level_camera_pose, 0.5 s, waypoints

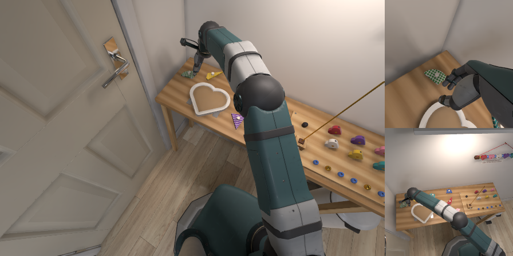R 15 608 623, -27 93 -25, 23 32 92, 23, tips 14 27 124, 24 64 126, 7 66 125. Camera 689, 0 89 46, 100 0 0
R504652406473593475523532592023t500500500i500500500m500500500

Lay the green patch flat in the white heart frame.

R496659419501600495473505596026t501499501i500504500m500501500
